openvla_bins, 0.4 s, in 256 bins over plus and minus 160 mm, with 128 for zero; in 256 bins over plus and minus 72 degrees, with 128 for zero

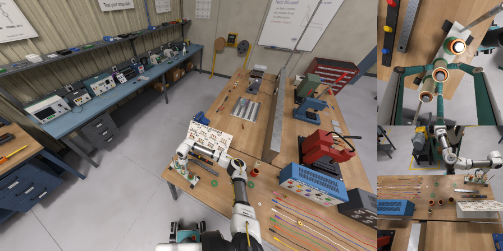R -41 371 1078, 0 68 73, -63 57 -53, 42, tips 0 -26 198, 24 14 199, -24 14 199. Base. Camera 1137, 0 -68 -73

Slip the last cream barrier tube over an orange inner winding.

128 126 127 128 128 128 78 128 123 129 131 130 128 125 131 128 128 128 128
